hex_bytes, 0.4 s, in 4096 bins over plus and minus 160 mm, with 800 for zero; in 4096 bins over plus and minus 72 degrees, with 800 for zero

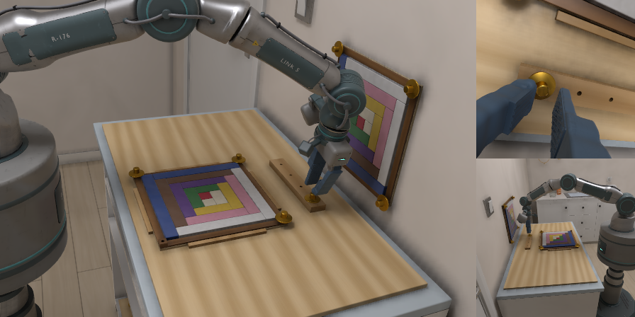R 213 575 944, -9 97 22, -36 -24 90, 22. Base. Camera 1446, 3 49 87, 100 -6 0

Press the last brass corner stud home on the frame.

7FC7BB913800800800C0F800800800
